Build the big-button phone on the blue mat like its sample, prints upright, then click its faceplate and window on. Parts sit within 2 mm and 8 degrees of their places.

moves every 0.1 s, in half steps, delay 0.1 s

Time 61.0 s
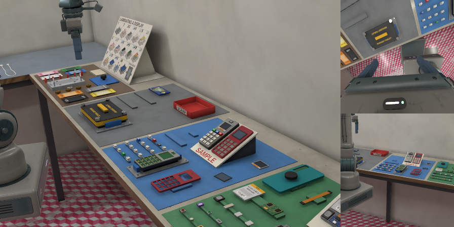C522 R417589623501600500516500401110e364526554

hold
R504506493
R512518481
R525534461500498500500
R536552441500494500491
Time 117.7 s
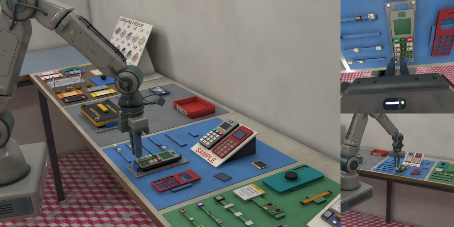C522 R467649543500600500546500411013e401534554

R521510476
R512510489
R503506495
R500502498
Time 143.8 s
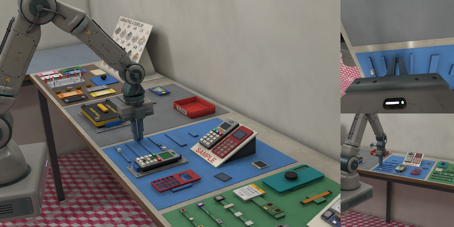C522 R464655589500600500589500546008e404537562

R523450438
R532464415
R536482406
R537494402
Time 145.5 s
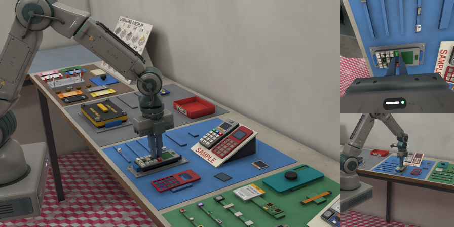C522 R480651546500600500589500546008e411540547

R500508500
R500508500
R500506500
R500506500
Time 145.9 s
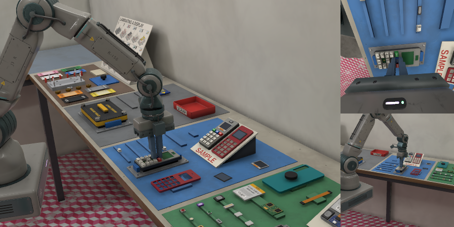C522 R480653546500600500589500546008e412540547

hold
hold
R500502500500500500504
hold
hold
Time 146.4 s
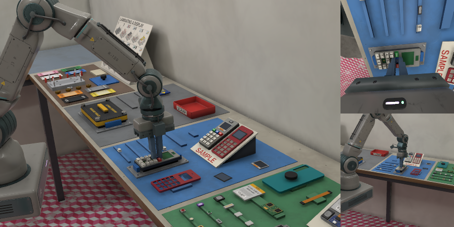C522 R480653546500600500589500546012e412540547

hold
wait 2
R500494500
R501486504
R504480517
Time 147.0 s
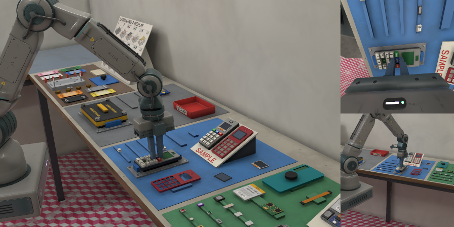C522 R480652546500600500589500545012e412540547

R508482537
R512488561
R517494576500500500503
R517502576
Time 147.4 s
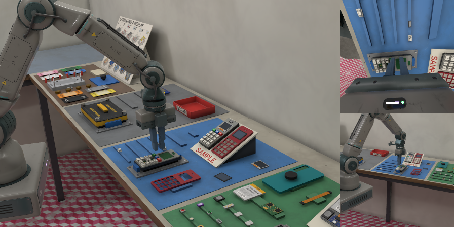C522 R482649556500600500589500546012e411540550

R514508564500500500503
R511514549
R507520535
R503520520
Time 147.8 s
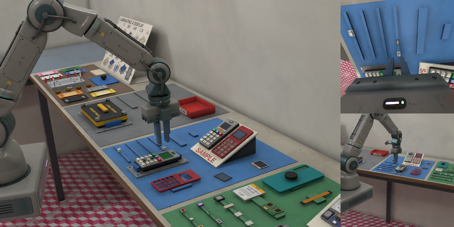C522 R485651568500600499589500545016e415542555

R502514508
R500508500
hold
hold
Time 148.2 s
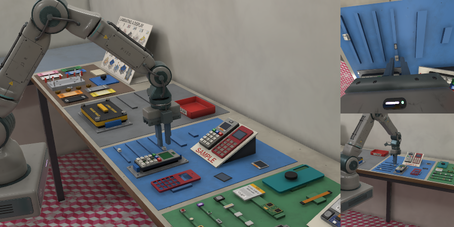C522 R486654570500600499589500546016e417544556

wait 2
R500508500
R500514500
R500514498
R498508499
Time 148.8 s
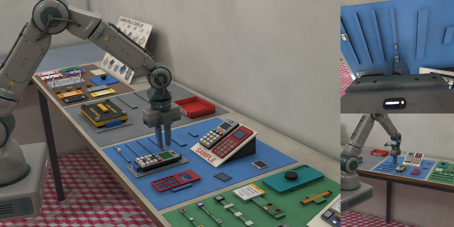C522 R486656570500600500589500546016e417544556

R500504500
hold
hold
R500500500500500500491
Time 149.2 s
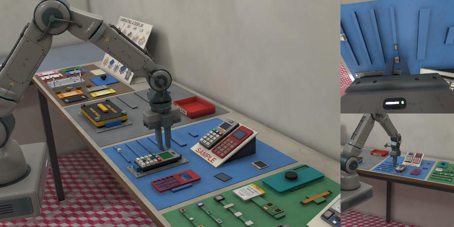C522 R486657570500600500589500546016e418545556

hold
hold
hold
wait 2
R498484499
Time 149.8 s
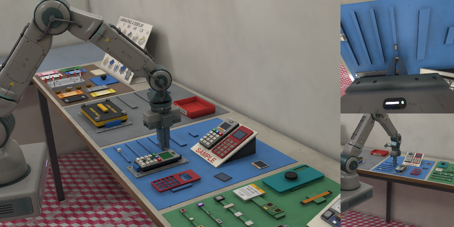C522 R486657570500600500589500546008e418545557

R496468491
R486454470
R474452449
R465464428
